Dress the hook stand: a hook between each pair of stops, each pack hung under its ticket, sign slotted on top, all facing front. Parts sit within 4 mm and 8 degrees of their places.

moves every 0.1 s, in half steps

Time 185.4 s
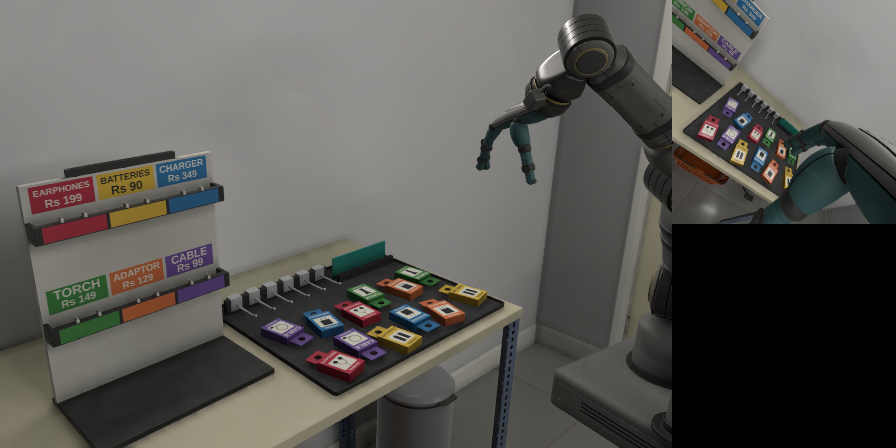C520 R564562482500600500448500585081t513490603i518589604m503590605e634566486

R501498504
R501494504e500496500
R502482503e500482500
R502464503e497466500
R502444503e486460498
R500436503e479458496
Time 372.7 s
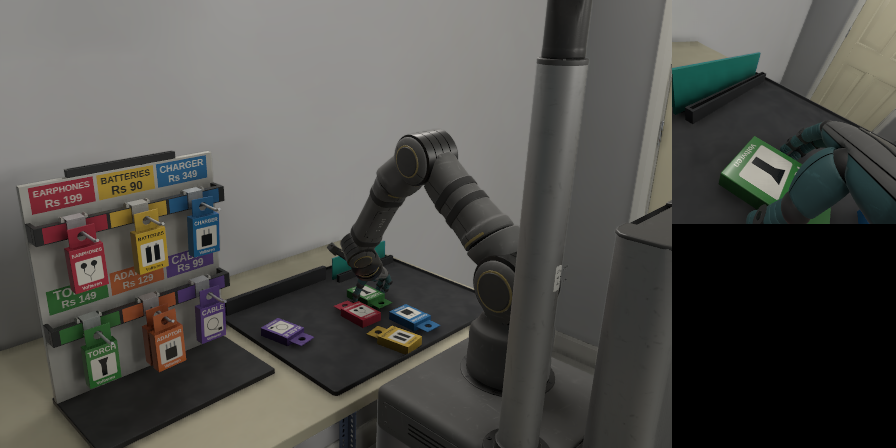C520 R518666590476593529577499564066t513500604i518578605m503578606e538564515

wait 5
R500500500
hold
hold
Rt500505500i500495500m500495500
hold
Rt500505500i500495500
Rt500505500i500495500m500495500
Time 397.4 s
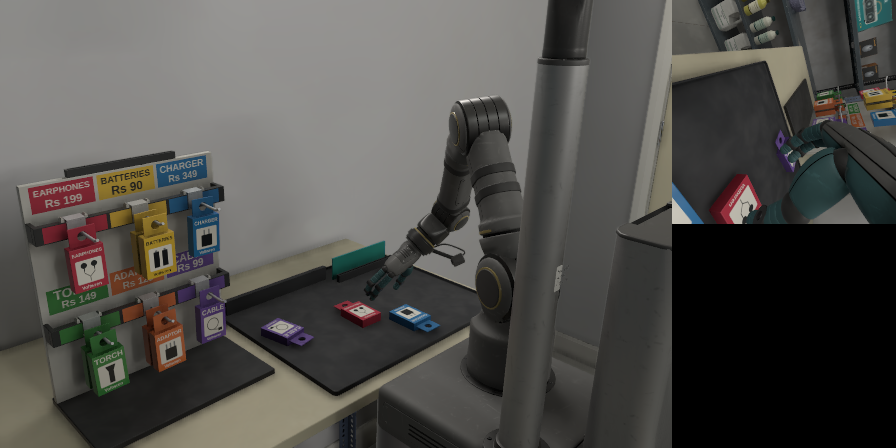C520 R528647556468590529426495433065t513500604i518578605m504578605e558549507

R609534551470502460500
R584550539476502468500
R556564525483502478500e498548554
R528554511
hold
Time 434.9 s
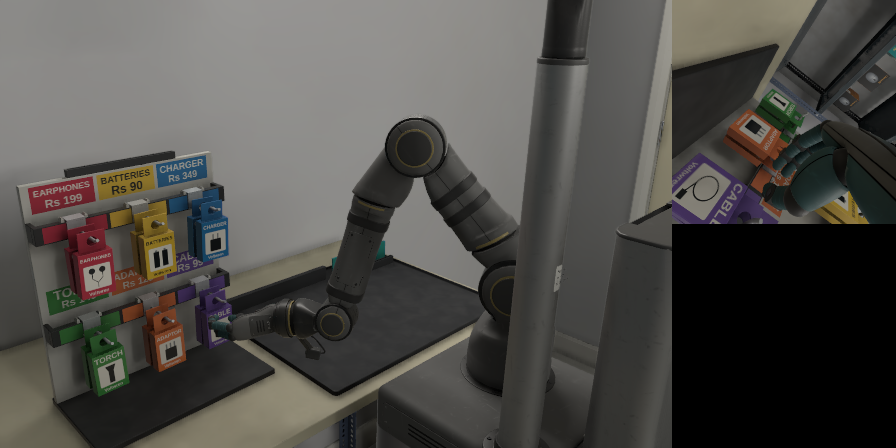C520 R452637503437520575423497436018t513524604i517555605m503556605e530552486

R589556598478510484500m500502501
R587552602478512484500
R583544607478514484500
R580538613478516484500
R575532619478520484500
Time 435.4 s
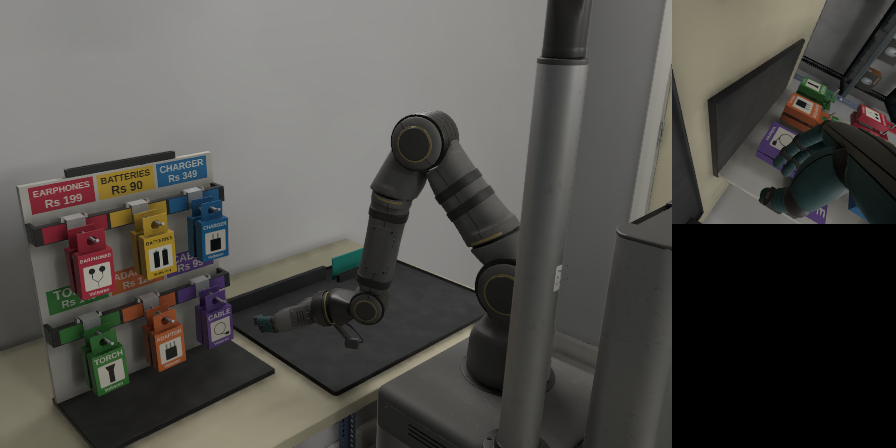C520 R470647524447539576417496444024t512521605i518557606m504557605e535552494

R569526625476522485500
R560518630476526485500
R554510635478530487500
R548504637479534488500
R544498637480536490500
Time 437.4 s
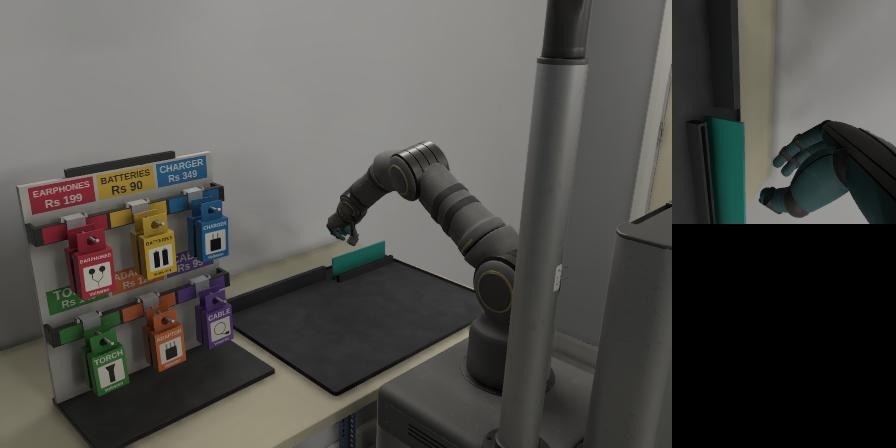C520 R509642625542573554419503559024t512521605i518557606m504557605e536571519

R546506571508546501500
R537530552510536503500
R524552535508526501500
R512550516
hold
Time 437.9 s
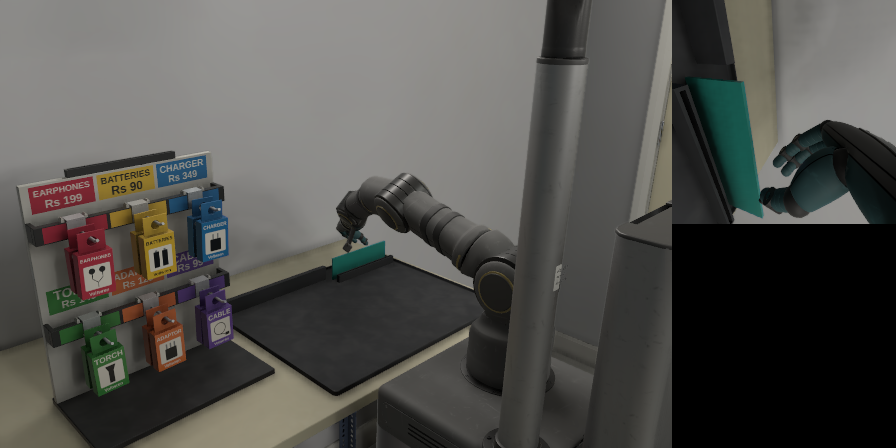C520 R515649634553571547434499575024t512521605i518557606m504557605e531587523

hold
hold
hold
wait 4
R497516500
R496532501497500500500
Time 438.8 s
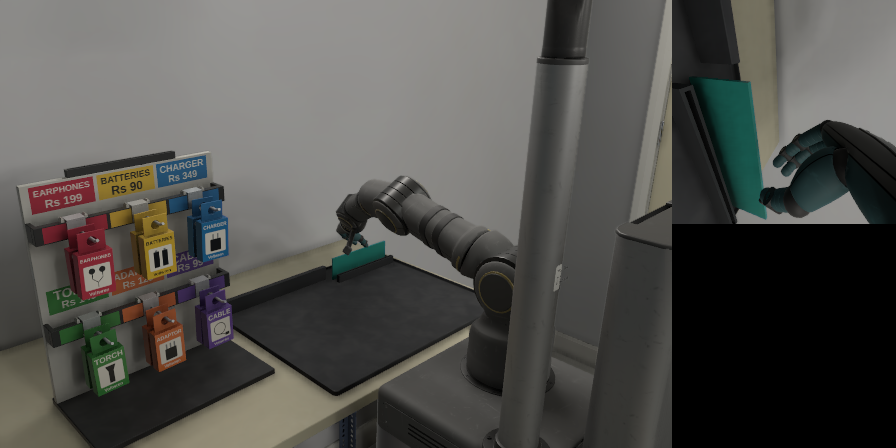C520 R515651634553571547434499575024t512521605i518557606m504557605e530588523

R494546502
R497548502
R500534500
R500518500
hold
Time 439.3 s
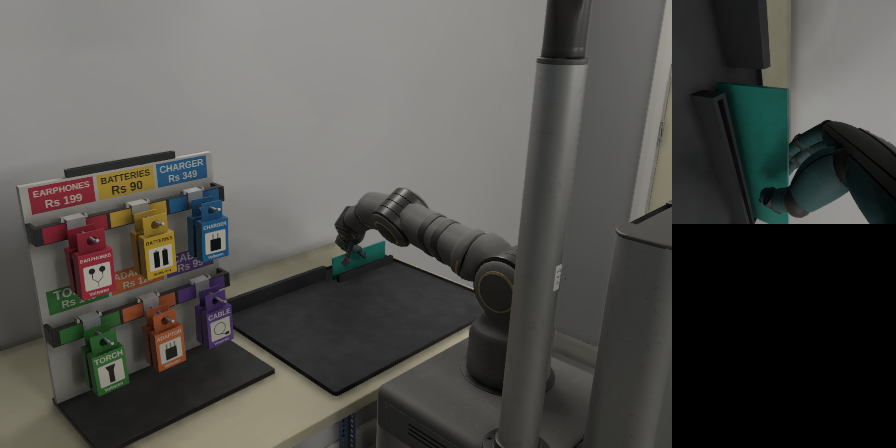C520 R514658634553571546434500575024t512521605i518557606m504557605e530594524

hold
hold
Rt500504500i500496500m500497500
Rt500506500i500494500m500495500
Ri500494500m500495500
Rt500505500i500494500m500494500
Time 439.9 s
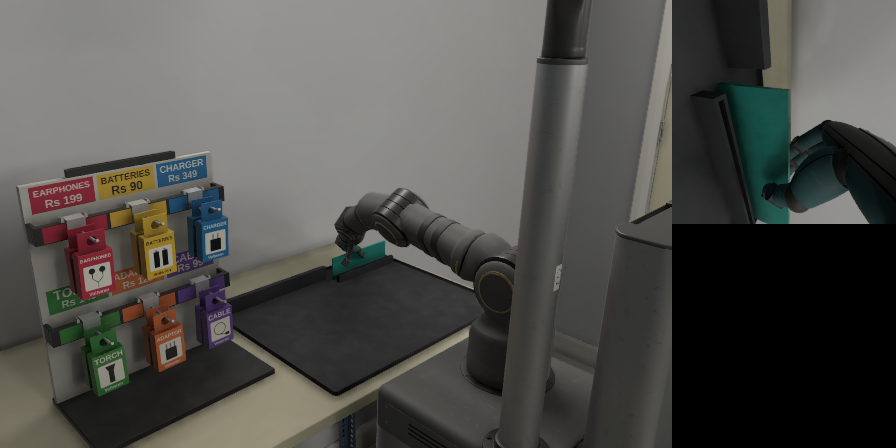C520 R514658634553571546434500575014t513526605i518552606m504553606e530595524

Rt500505500i500494500m500494500
Rt500505500i500494500m500494500
Rt500505500i500493500m500494500
Rt500505500i500494500m500494500
R502496499i500497500
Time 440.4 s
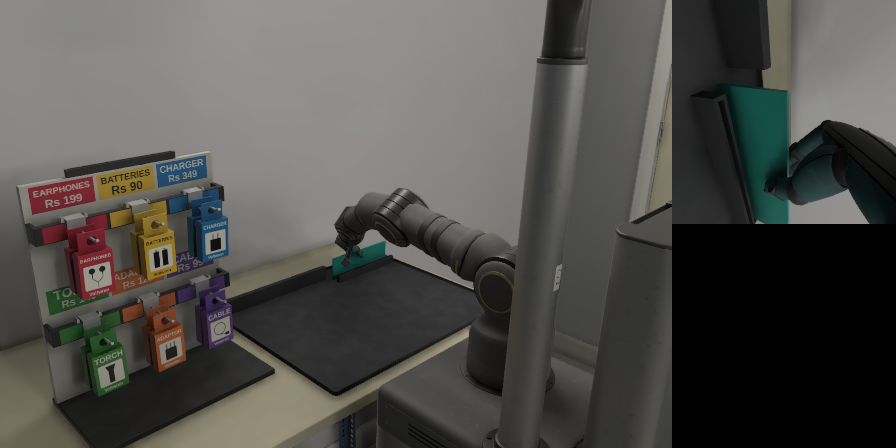C520 R514658634553571546434500575001t513531605i518545606m504545606e530595524

R502478499t501510496i499492497m500497498
R502458499500498500500t502521491i498487494m500495496
R499438498502494499500t504527485i498482490m500493494
R498434494503488498500t504526487
R495446484508476497500i501480490m501492496
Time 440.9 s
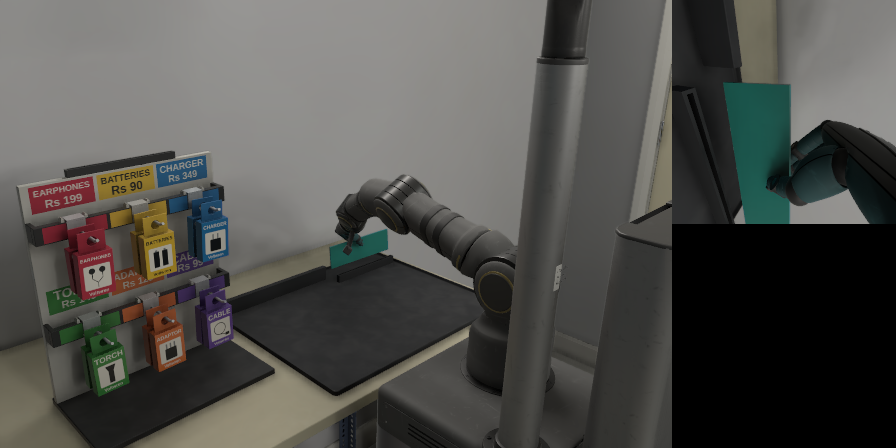C520 R514649633551570549431500572000t513534604i517544606m502544604e531588523

R490466473509464496500t503525488
R488484464509456496500i498480491
R487494460508452494500
R489498456508450494500
R491500454505450494500
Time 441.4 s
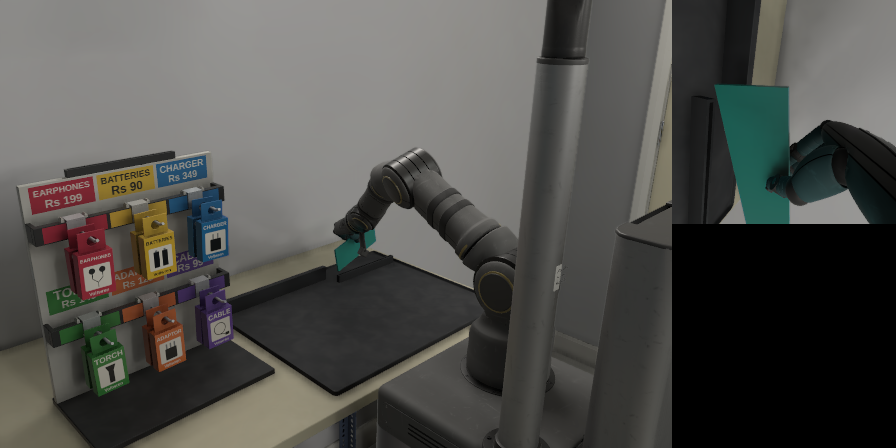C520 R511645627535564568412499547000t513533604i518543606m504545605e533574519

R491500454504450492500
R489498456502450493500
R489498456502448493500
R490498457500448493500
R493500460500448493500
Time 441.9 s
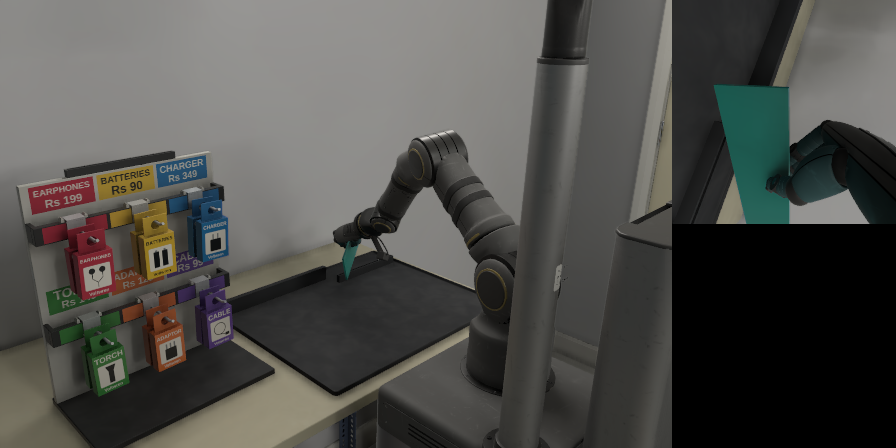C520 R508645617512562578401503512000t513533604i518543606m504545605e544566520

R494500465498450494500
R493498468498450494500
R494498472495450494500
R494496475494450492500
R495494476491450492500
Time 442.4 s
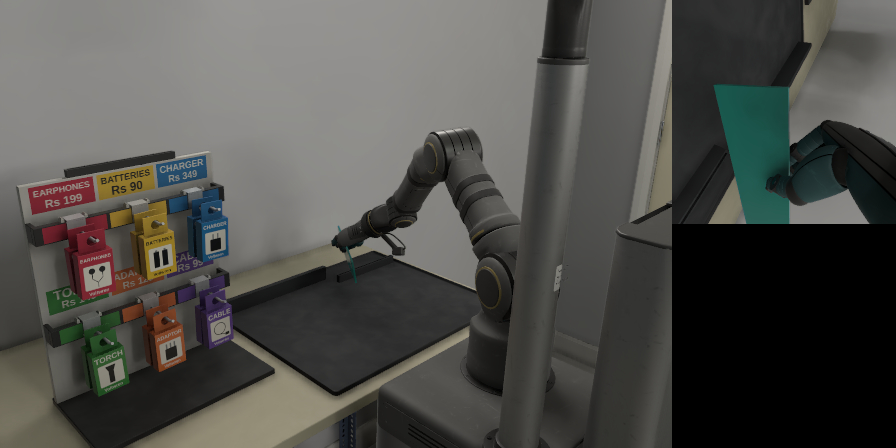C520 R505645611487563576403508476000t513533604i518543606m504545605e551564522

R494492479490450490500
R494492479490450490500
R497506482490454490500
R497518482491458492500
R499520488495472494500
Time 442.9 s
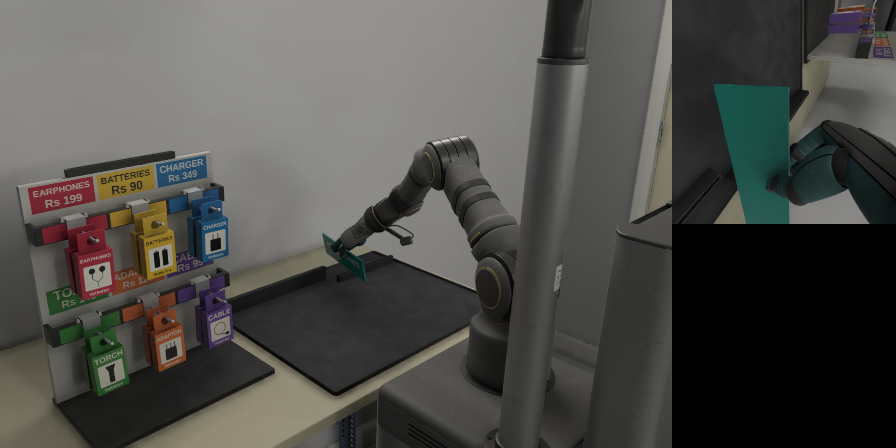C520 R504646607467570564417511445000t513533604i518543606m504545605e551569525

hold
hold
hold
R498518501489496506500
R498536501483492510500
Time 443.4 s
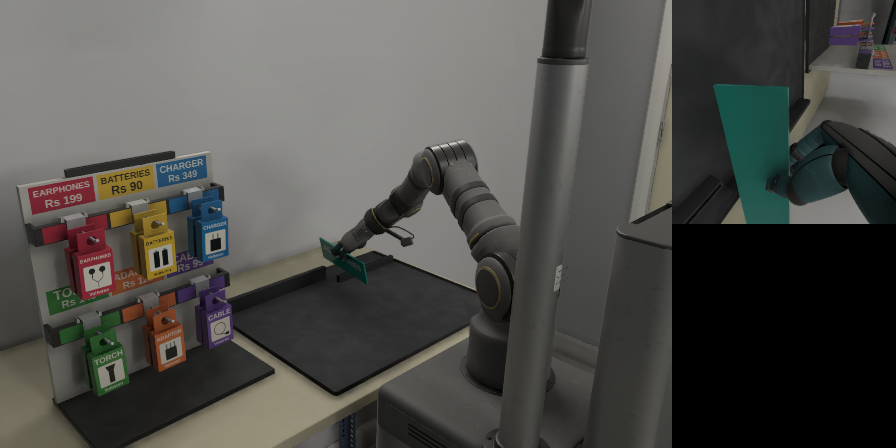C520 R503648606464571561420510441000t513533604i518543606m504545605e551571526

R500550500483492510500
R500548500
R502542499
R500534500
R500522500
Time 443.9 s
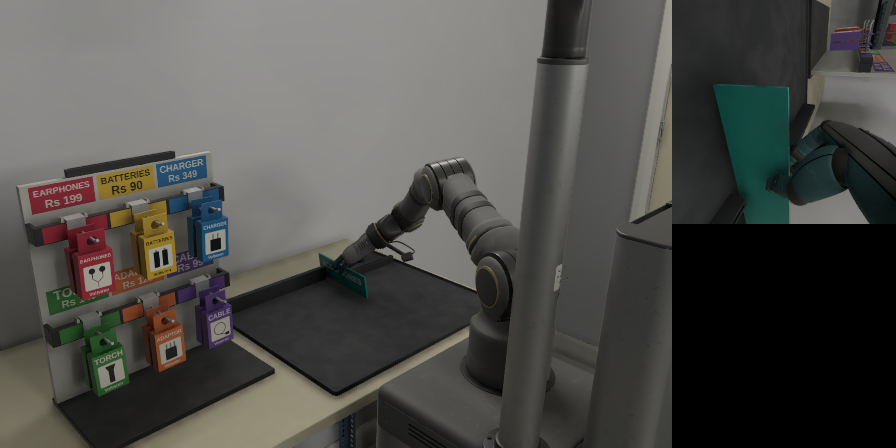C520 R503657606460573555421503438000t512533604i518543606m504545605e552581531

hold
hold
hold
Rt503520491i498485493m500493496
Rt501507498i499495498m500498499
Rt500499500i500501500m500501500
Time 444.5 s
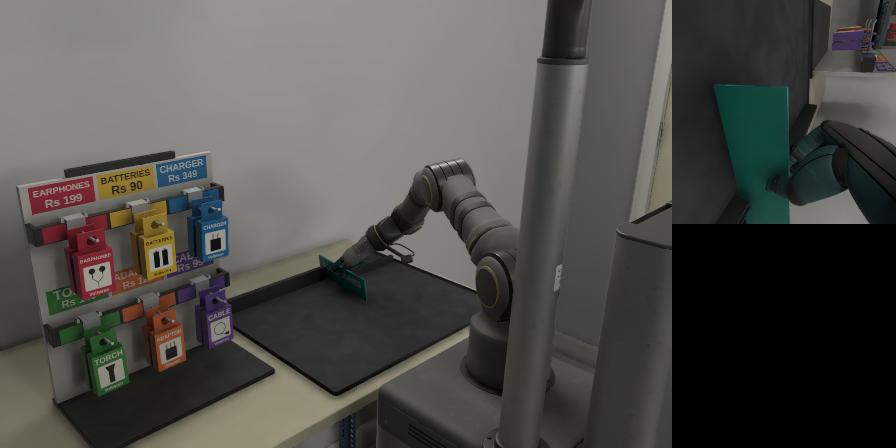C520 R503658606460573555421503438000t512533604i518544606m503545605e552581531

Rt500499500i500501500
Rt500498500i500502500m500502500
Rt500498500i500502500m500502500
Rt500495500i500507500m500506500
Rt500490500i500512499m500510500
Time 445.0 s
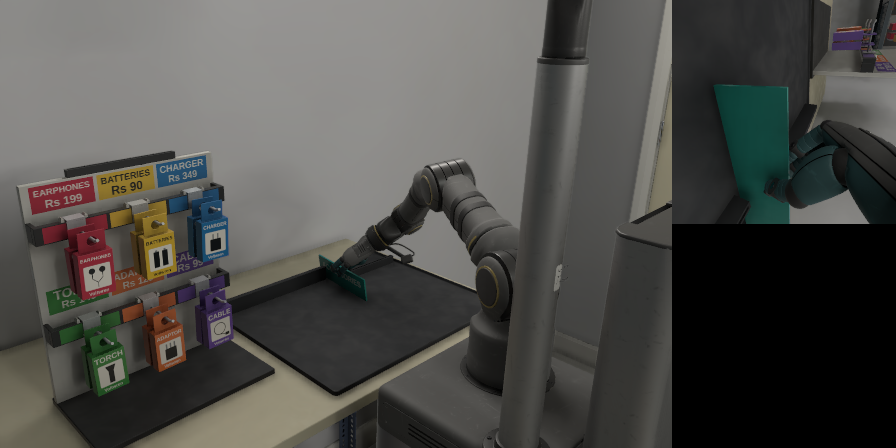C520 R503658606460573555421503438006t512529605i518547606m503548605e552581531

Rt500492500m500509500
hold
hold
hold
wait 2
R500470500498500501500
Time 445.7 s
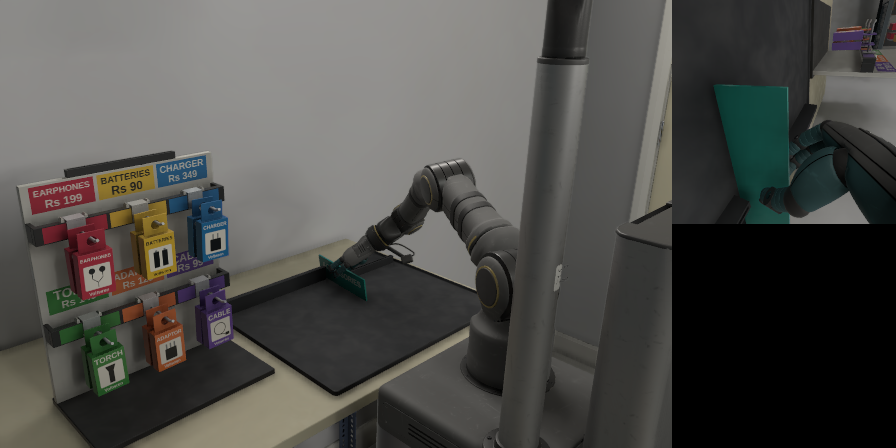C520 R503658606460573555421503438024t512521605i518558605m503557606e552581531

R500444500497502502500
R500430497492510509500
R501438494485518516500
R501456494478526524500
R501468494475530526500
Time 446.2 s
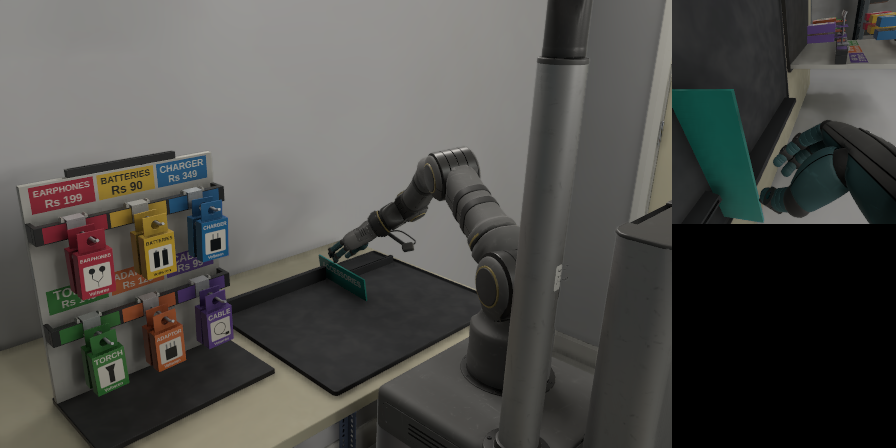C520 R503647605459574553417493445024t512521605i518558605m503557606e553575529

R504478495473532528500
R504480495474532529500
R501482494473532530500
R502482496474532529500
R501482494473532530500
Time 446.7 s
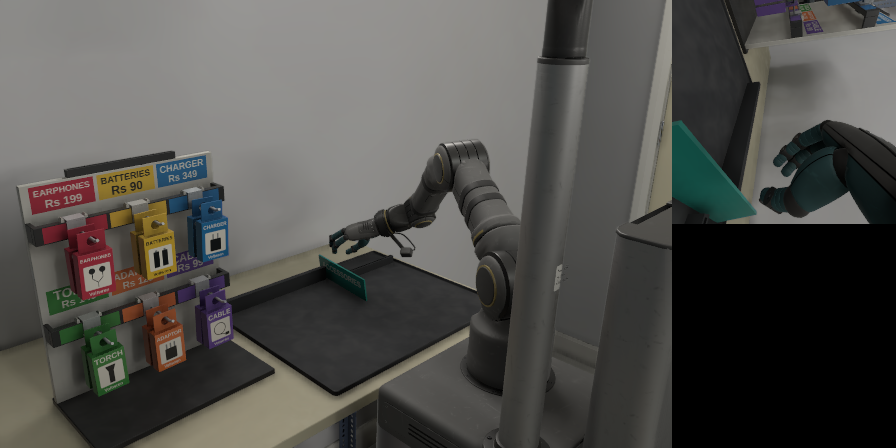C520 R503643604455575549411466469024t512521605i518558605m503557606e557571528

R502482496474532529500
R502482496473532530500
R503484498474532529500
R503486498474532529500
R502486499474530529500
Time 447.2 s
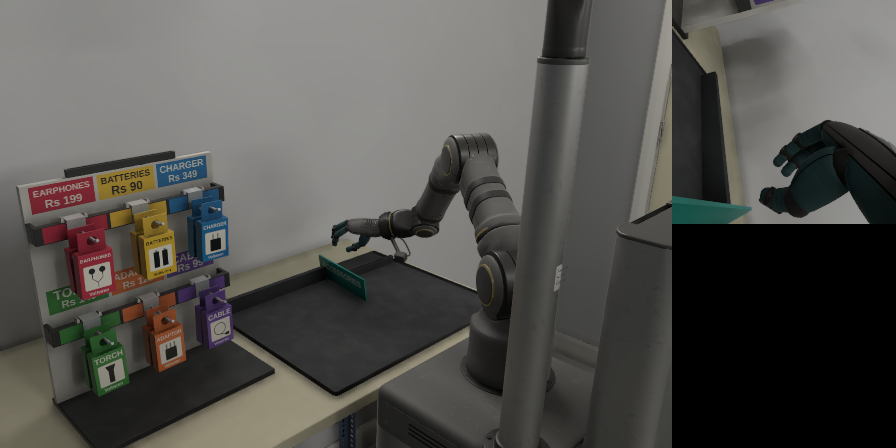C520 R504639603450573546417445498024t512521605i518558605m503557606e560567526

R502488499473530530500
R502488499474530532500
R503488498476532531500
R504490499476532531500
R504490499476532531500
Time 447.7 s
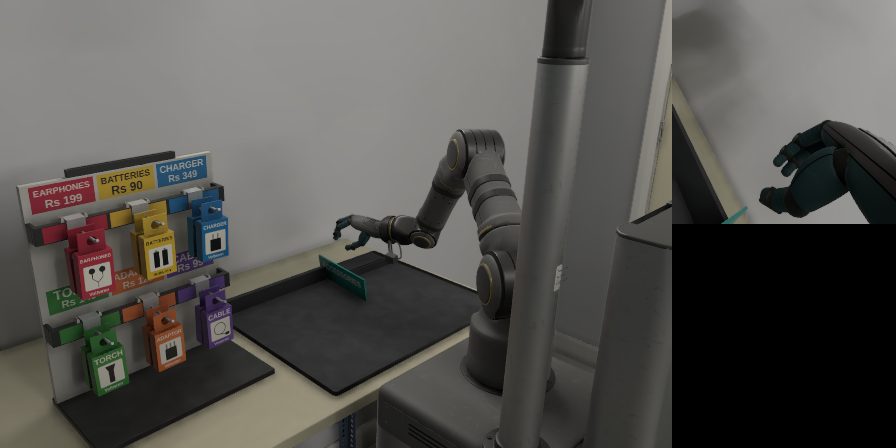C520 R504637603444570545433430527024t512521605i518558605m503557606e562565525

R503492500477530532500
R503492500477530532500
R503494500477530532500
R503496498477530532500
R503498498477532532500
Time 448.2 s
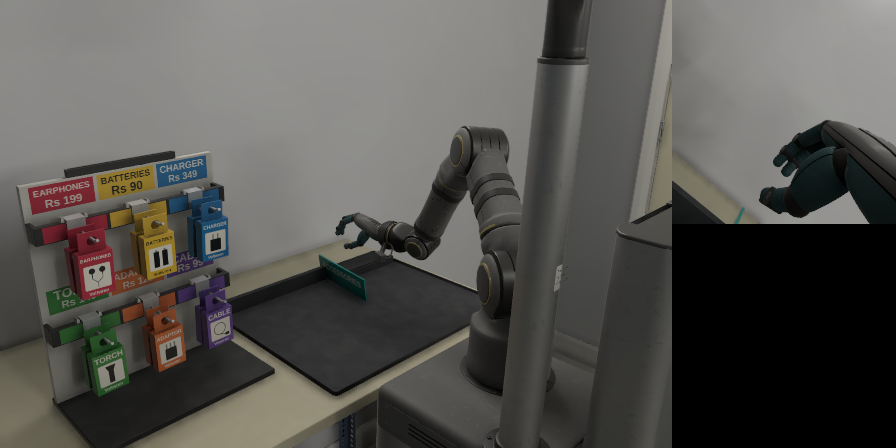C520 R504635603439564546459424551024t512521605i518558605m503557606e563564524

R503500498477532532500
R504500499477532532500
R505502496478530534500
R506502495478530534500
R505504494481530534500
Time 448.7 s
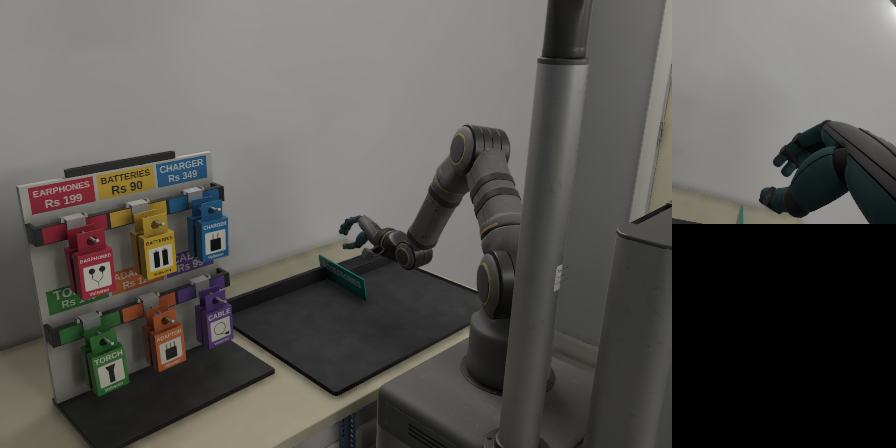C520 R505635602435557550491428569024t512521605i518558605m503557606e563564524

R505506494481532534500
R504508495481532534500
R502508493481532534500
R504508492481532534500
R504510489481532534500
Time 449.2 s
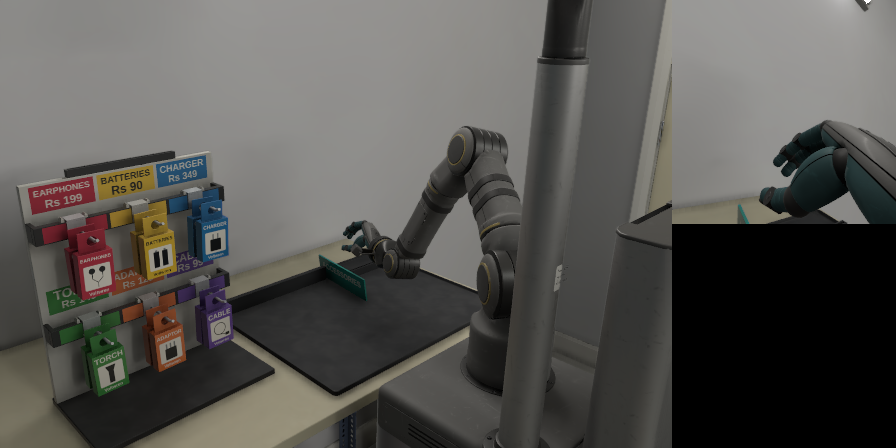C520 R506636601434548558524441577024t512521605i518558605m503557606e562565525

R504512489482532536500
R504512489484532535500
R506512488484532535500
R505514486484534535500
R504516485484534535500
